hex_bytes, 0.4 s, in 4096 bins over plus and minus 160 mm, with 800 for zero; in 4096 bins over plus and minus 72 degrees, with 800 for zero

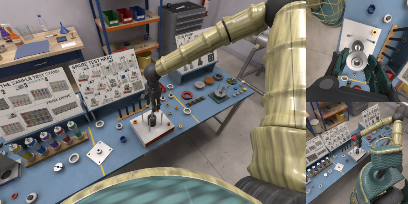R 2 632 547, 1 100 1, -52 0 85, 53. Head -16 48. Camera 884, 0 74 67, 100 0 0

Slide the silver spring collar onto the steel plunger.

87781291D8098087CE9C5800800
